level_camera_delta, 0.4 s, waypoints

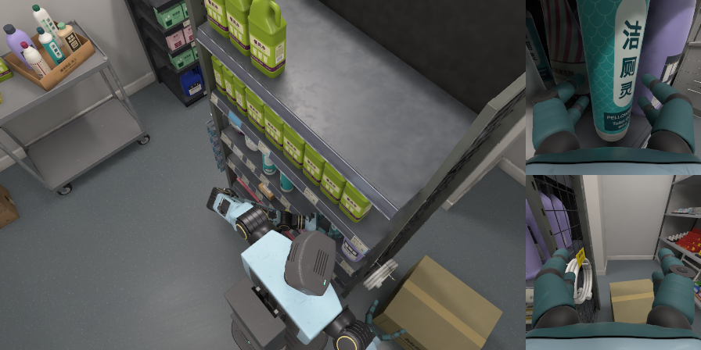R 423 1550 219, 77 0 64, 64 0 -77, 112, tips 19 -67 131, 19 67 130, -19 67 130, -19 -67 131. L 265 1560 598, 100 0 -8, -8 -1 -100, 75, tips 19 45 131, 19 -46 131, -19 -45 131, -19 45 131. Base. Camera 1655, -3 88 48, 100 3 0

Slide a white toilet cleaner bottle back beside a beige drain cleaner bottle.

R500500500499499500500t500499500i500500500r500500500 L430500520501464499493t500496500i500507500m500507500r500492500 B500500500
